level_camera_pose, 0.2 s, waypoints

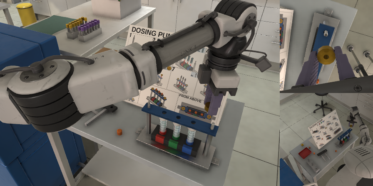R 177 371 430, -2 100 -1, 2 -1 -100, 29. Base. Camera 579, -1 61 79, 100 1 0
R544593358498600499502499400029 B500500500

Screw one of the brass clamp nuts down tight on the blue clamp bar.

R548594357499600498502498400021
